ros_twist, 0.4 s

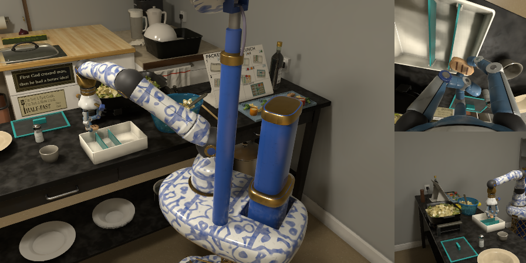R 630 6 953, -1 1 -100, 67 74 0, 34, tips 0 28 101, 21 11 149, -20 11 148. Base. Camera -414 921 1690, 44 -75 -50, -86 -51 2

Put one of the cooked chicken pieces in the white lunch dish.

twist: {linear: {x: 0.026, y: 0.007, z: -0.085}, angular: {x: -0.01, y: 0.01, z: 0.57}}
gripper: {position: 0.019}
thumb: {thumb_x: 0.000, thumb_y: 0.000, thumb_z: 0.000}
index: {index_x: 0.000, index_y: 0.000, index_z: 0.000}
middle: {middle_x: 0.000, middle_y: 0.000, middle_z: 0.000}
cmd_vel: {linear: {x: 0.000, y: 0.000}, angular: {z: 0.000}}
